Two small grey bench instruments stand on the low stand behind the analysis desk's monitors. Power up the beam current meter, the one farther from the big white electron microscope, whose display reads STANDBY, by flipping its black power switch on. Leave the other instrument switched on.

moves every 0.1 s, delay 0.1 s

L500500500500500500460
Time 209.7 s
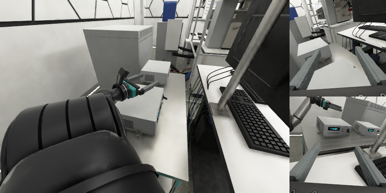C537 R591568272433517572571485569080e582570184 L505560365567507574573510432080e472603273

L505505504500499501460
L514512510499497504460
L524520515498495507460
L531526518498493509460
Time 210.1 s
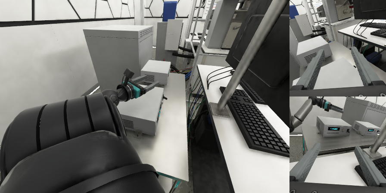C537 R591568272433517572571485569080e582570184 L510564368565511575575512434058e474603273

L535525520497492510460
L537520521495491512460
L534515518494491514465
L528511513493491515500
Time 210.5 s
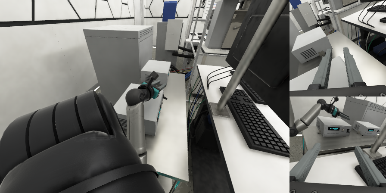C537 R591568272433517572571485569080e582570184 L526574376553525581579522442022e490602275

L522510508493491515500
L518510505494491515500
L515512500495492515500
L511514497495492515500
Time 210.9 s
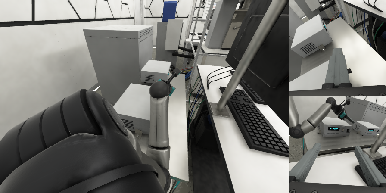C537 R591568272433517572571485569080e582570184 L536578379535542584579535450000e506597278

L508516494495491515500e516493494
L506518493495491515500e509496495
L502519492496491515500e501499498
L499520491496491516500e499501497
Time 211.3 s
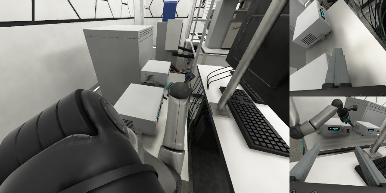C537 R591568272433517572571485569080e582571184 L539585376514553583575549456000e513594276

L496521490497491516500e498501498
L495521488497491515500e495503500
L493519489497491513500e495503501
L494517491497493512500
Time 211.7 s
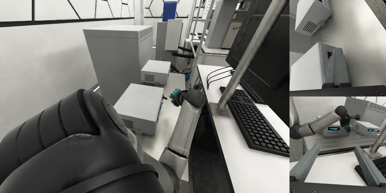C537 R591568272433517572571485569080e582570184 L538594371489557581567565463000e512595275

L495513493498494509500
L496510494499496507500
L498506497499498504500
hold
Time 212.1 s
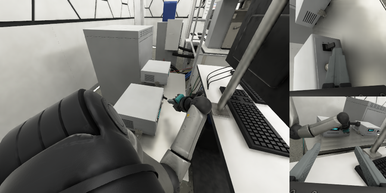C537 R591568272433517572571485569080e582570184 L536599368476556579561572467000e512595274

L500500500
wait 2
L499505504
L498512510
L497516515
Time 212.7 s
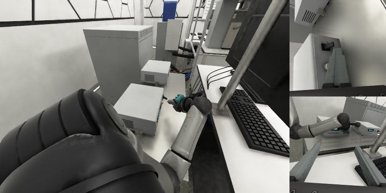C537 R591568272433517572571485569080e582570184 L535600369475557579561572467000e512595275

L496514515
L496509513
L497506509500500500500
L498501506
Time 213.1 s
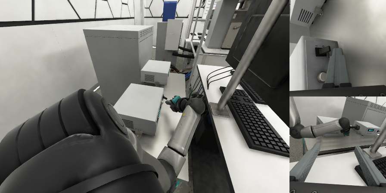C537 R591568272433517572571485569080e582570184 L534606375475557578561572467000e510595278

L499495502
L500490500
L500489499
L499489500
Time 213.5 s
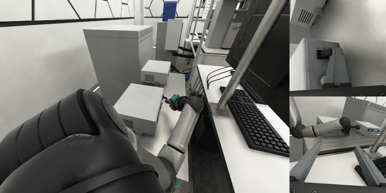C537 R591568272433517572571485569080e582570184 L534605376476557578560572466000e511595279

L498492500
L498495500
hold
hold
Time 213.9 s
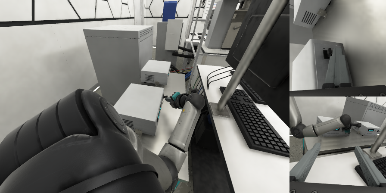C537 R591568272433517572571485569080e582570184 L534601376475557579561572467000e512594280

L501499499
L506499491
L511498481500500500540e502500489
L516494471500500500540e503500485
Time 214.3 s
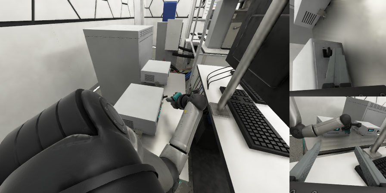C537 R591568272433517572571485569080e582570184 L535601373475557578560572467000e512594279

L519488465500500500540e501501490
L520484464500500500540e500501496
L518482467500499500540e503499499
L514484474500499500540e504498502
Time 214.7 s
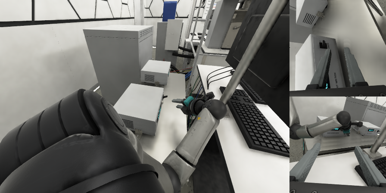C537 R591568272433517572571485569080e582570184 L543595359476557579561572467034e512595274

L510489481499500500540e502498505
L504495491499500500532e500499504
hold
L501500500
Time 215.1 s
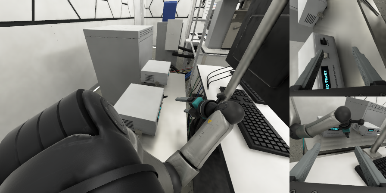C537 R591568272433517572571485569080e582570184 L546591352475557578561572467070e513594275

hold
hold
hold
hold
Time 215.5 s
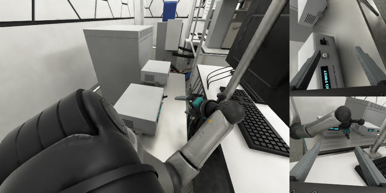C537 R591568272433517572571485569080e582570184 L546591352475557578561572467080e514594275

hold
hold
hold
hold
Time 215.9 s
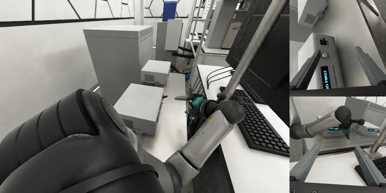C537 R591568272433517572571485569080e582570184 L546591352475557578561572467080e514594275

done
